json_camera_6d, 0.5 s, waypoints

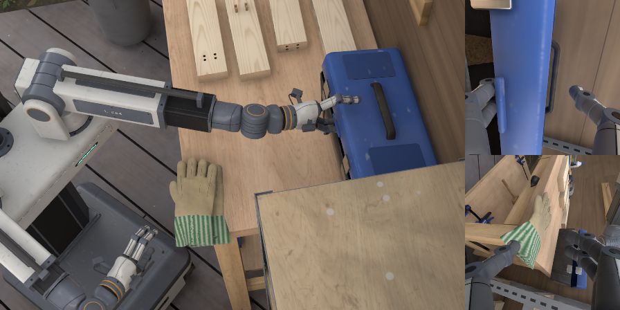R -204 216 1648, 46 -59 66, 8 -72 -69, 60, tips 0 -39 145, 12 38 146, -12 38 146. L 287 -108 1646, 96 -11 25, 16 -52 -84, 78, tips 0 45 146, 12 -49 146, -12 -50 146. Camera 2496, -8 -48 -88
{"right": {"position": [-0.204, 0.216, 1.648], "rotation": [-0.883, -0.376, 0.282, 0.084, -0.717, -0.692], "gripper": 0.060, "thumb": [0.000, -0.039, 0.145], "index": [0.012, 0.038, 0.146], "middle": [-0.012, 0.038, 0.146]}, "left": {"position": [0.287, -0.108, 1.646], "rotation": [-0.227, -0.848, 0.479, 0.160, -0.518, -0.841], "gripper": 0.078, "thumb": [0.000, 0.045, 0.146], "index": [0.012, -0.049, 0.146], "middle": [-0.012, -0.050, 0.146]}}

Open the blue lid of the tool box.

{"right": {"position": [-0.205, 0.216, 1.648], "rotation": [-0.883, -0.375, 0.283, 0.083, -0.717, -0.692], "gripper": 0.060, "thumb": [0.000, -0.040, 0.145], "index": [0.012, 0.038, 0.146], "middle": [-0.012, 0.038, 0.146]}, "left": {"position": [0.284, -0.101, 1.655], "rotation": [-0.228, -0.848, 0.478, 0.162, -0.517, -0.840], "gripper": 0.070, "thumb": [0.000, 0.038, 0.146], "index": [0.012, -0.049, 0.146], "middle": [-0.012, -0.050, 0.147]}}
